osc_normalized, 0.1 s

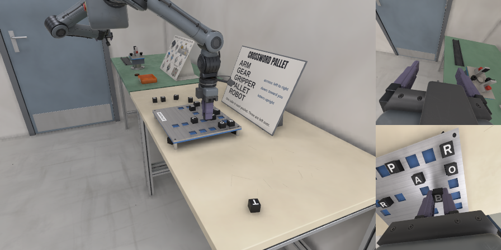R 290 -587 926, -1 0 -100, -10 -100 0, 24. L 0 636 1108, 0 91 -42, 100 0 -1, 94. Base. Camera -100 -1391 1324, 32 84 -45, 93 -36 -2

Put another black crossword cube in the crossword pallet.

[0.003, -0.082, -0.035, -0.006, -0.001, 0.047, 0.69, 0.000, 0.000, 0.000, 0.000, 0.000, 0.000, -1.00, 0.000, 0.000, 0.000]
